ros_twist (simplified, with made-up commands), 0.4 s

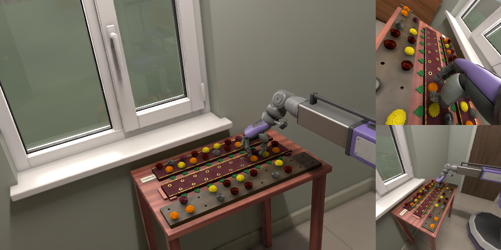R 692 326 56, 0 0 -100, 28 96 0, 27, tips 15 25 122, 24 66 123, 5 68 123, -8 29 65, -18 31 57. Camera -427 711 804, 88 -11 -46, -19 -98 -12

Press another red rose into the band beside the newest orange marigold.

twist: {linear: {x: -0.125, y: -0.092, z: 0.021}, angular: {x: 0.00, y: 0.00, z: 0.00}}
gripper: {position: 0.046}
thumb: {thumb_x: 0.000, thumb_y: -0.010, thumb_z: 0.000}
index: {index_x: -0.003, index_y: 0.019, index_z: 0.000}
middle: {middle_x: 0.003, middle_y: 0.016, middle_z: 0.001}
ring: {ring_x: -0.003, ring_y: 0.007, ring_z: 0.026}
little: {little_x: -0.002, little_y: 0.003, little_z: 0.023}
